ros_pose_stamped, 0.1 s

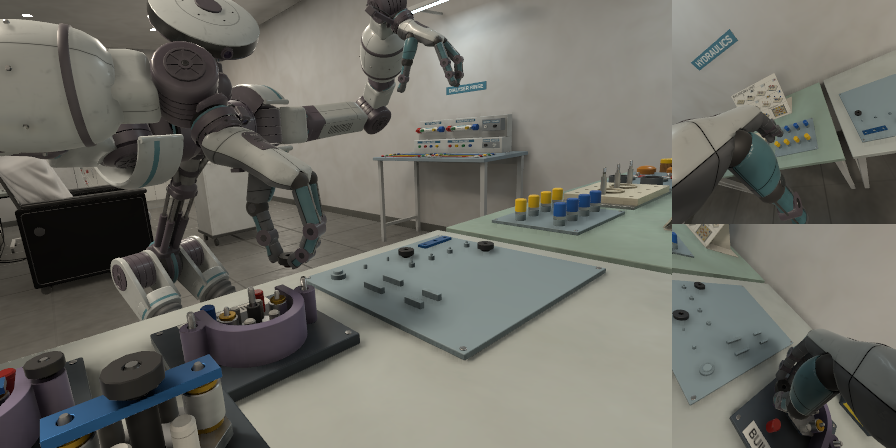R 594 -292 92, 1 1 -100, 100 9 1, 19, tips 22 39 153, 34 78 154, 9 78 154. L 539 380 347, 0 0 -100, -100 0 0, 119, tips 22 14 152, 30 -130 154, 6 -130 154. Camera 940 -677 241, -55 80 -23, 83 55 -7
right_pose: {position: {x: 0.5943, y: -0.2925, z: 0.0916}, orientation: {x: 0.673, y: 0.740, z: 0.004, w: 0.000}}
right_gripper: {position: 0.0189}
right_thumb: {thumb_x: 0.0218, thumb_y: 0.0390, thumb_z: 0.1526}
right_index: {index_x: 0.0335, index_y: 0.0781, index_z: 0.1543}
right_middle: {middle_x: 0.0087, middle_y: 0.0784, middle_z: 0.1543}
left_pose: {position: {x: 0.5389, y: 0.3801, z: 0.3471}, orientation: {x: -0.707, y: 0.707, z: -0.001, w: 0.000}}
left_gripper: {position: 0.1190}
left_thumb: {thumb_x: 0.0215, thumb_y: 0.0136, thumb_z: 0.1519}
left_index: {index_x: 0.0299, index_y: -0.1296, index_z: 0.1536}
left_middle: {middle_x: 0.0058, middle_y: -0.1301, middle_z: 0.1545}

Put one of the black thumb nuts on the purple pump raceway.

right_pose: {position: {x: 0.5897, y: -0.3544, z: 0.1028}, orientation: {x: 0.655, y: 0.756, z: 0.002, w: 0.001}}
right_gripper: {position: 0.0039}
right_thumb: {thumb_x: 0.0227, thumb_y: 0.0540, thumb_z: 0.1484}
right_index: {index_x: 0.0324, index_y: 0.0711, index_z: 0.1523}
right_middle: {middle_x: 0.0085, middle_y: 0.0706, middle_z: 0.1511}
left_pose: {position: {x: 0.5390, y: 0.3797, z: 0.3471}, orientation: {x: -0.707, y: 0.707, z: 0.000, w: 0.001}}
